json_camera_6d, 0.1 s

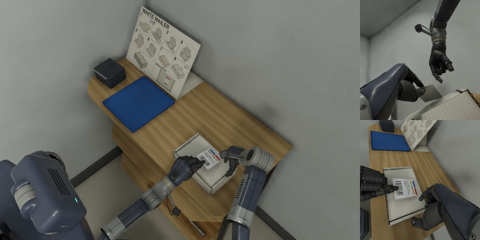R 179 179 1165, -26 67 69, 1 -71 70, 31, tips 15 15 125, 15 78 125, 6 44 74, -10 41 66, -21 39 60. L 85 168 1186, 78 -30 54, -19 71 68, 0, tips 15 -41 124, 17 -51 125, 6 -45 62, -10 -43 56, -22 -42 51. Base. Camera 2019, 0 -60 -80
{"right": {"position": [0.179, 0.179, 1.165], "rotation": [-0.965, -0.192, -0.180, 0.011, -0.713, 0.702], "gripper": 0.031, "thumb": [0.015, 0.015, 0.125], "index": [0.015, 0.078, 0.125], "middle": [0.006, 0.044, 0.074], "ring": [-0.010, 0.041, 0.066], "little": [-0.021, 0.039, 0.060]}, "left": {"position": [0.085, 0.168, 1.186], "rotation": [0.590, 0.634, -0.500, -0.193, 0.712, 0.675], "gripper": 0.000, "thumb": [0.015, -0.041, 0.124], "index": [0.017, -0.051, 0.125], "middle": [0.006, -0.045, 0.062], "ring": [-0.010, -0.043, 0.056], "little": [-0.022, -0.042, 0.051]}, "base": [0.000, 0.000, 0.000]}

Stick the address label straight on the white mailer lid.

{"right": {"position": [0.179, 0.178, 1.165], "rotation": [-0.965, -0.191, -0.178, 0.011, -0.712, 0.703], "gripper": 0.031, "thumb": [0.015, 0.016, 0.125], "index": [0.015, 0.079, 0.125], "middle": [0.006, 0.044, 0.073], "ring": [-0.010, 0.041, 0.065], "little": [-0.021, 0.039, 0.059]}, "left": {"position": [0.083, 0.167, 1.187], "rotation": [0.590, 0.634, -0.500, -0.193, 0.712, 0.675], "gripper": 0.000, "thumb": [0.020, -0.054, 0.119], "index": [0.019, -0.037, 0.120], "middle": [0.006, -0.045, 0.063], "ring": [-0.010, -0.043, 0.056], "little": [-0.021, -0.041, 0.052]}, "base": [0.000, 0.000, 0.000]}
